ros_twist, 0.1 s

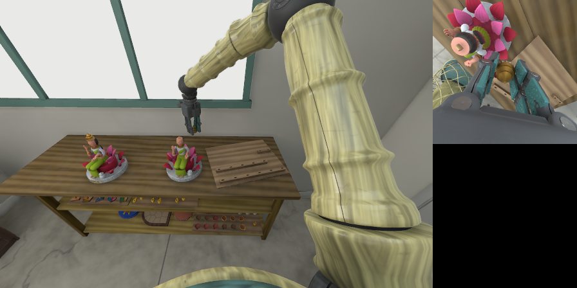R 840 -143 254, -1 -2 -100, 37 -93 1, 31. Base. Head -19 38. Camera 132 -28 703, 75 -26 -61, -32 -95 0

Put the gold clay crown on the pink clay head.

twist: {linear: {x: -0.008, y: 0.212, z: 0.065}, angular: {x: -0.02, y: 0.02, z: 0.76}}
gripper: {position: 0.021}
cmd_vel: {linear: {x: 0.000, y: 0.000}, angular: {z: 0.00}}
head: {pan: 0.00, tilt: 0.00}
